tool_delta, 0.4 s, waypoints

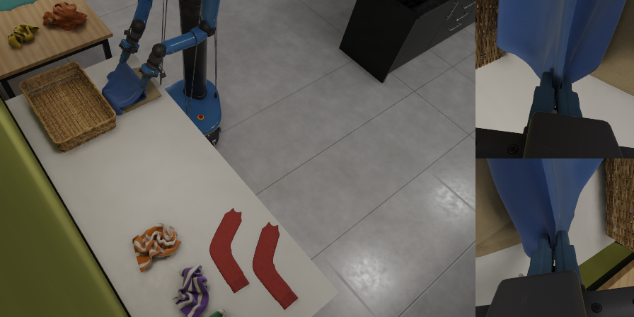R -528 1625 1721, -44 83 -34, -66 -56 -51, 7. L -393 1625 1537, -44 84 -33, 66 55 51, 7. Base. Camera 2554, 7 83 55, 100 -8 0

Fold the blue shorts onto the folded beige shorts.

R501490501499500500498 L501510501501499500497 B500500500
